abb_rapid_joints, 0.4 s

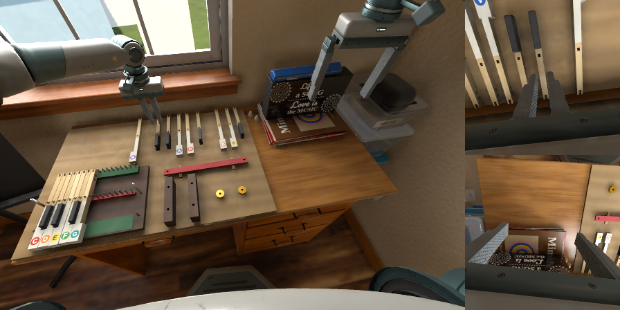R joints 109 55 -88 112 -73 102 -121, 527 -310 281, 0 0 -100, 0 100 0, 128. L joints 94 32 -107 76 -83 77 -132, 716 243 59, 0 0 -100, -10 100 0, 19. Torso joints 647. Base. Camera 130 -7 575, 60 -5 -79, -8 -100 0
T_ROB_R: MoveAbsJ [109.1,55.3,-88.0,112.1,-73.1,102.1,-121.2], vmax, fine, tool0;
T_ROB_R: g_MoveTo 128.0;
T_ROB_L: MoveAbsJ [94.4,32.3,-106.7,76.4,-83.0,77.0,-131.7], vmax, fine, tool0;
T_ROB_L: g_MoveTo 18.6;
Set_torso [647.2];
Set_base [0.0,0.0,0.0];

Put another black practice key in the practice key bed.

T_ROB_L: MoveAbsJ [93.4,32.3,-107.0,76.5,-84.0,75.6,-130.8], vmax, fine, tool0;
